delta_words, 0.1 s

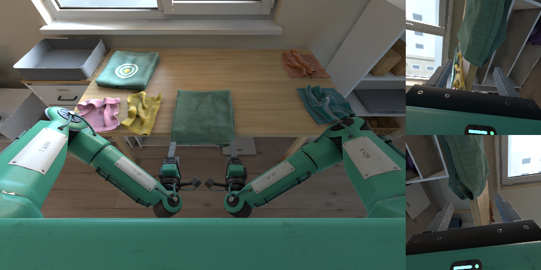R 111 599 338, 1 16 99, 1 -99 16, 81. L -110 594 338, 0 16 99, 5 99 -16, 79. Base. Head 0 54. Camera 1362, 0 81 58, 100 0 0

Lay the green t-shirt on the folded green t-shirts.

R down 8 tipaway 3 L down 10 tipaway 3 tipleft 2 B500500500
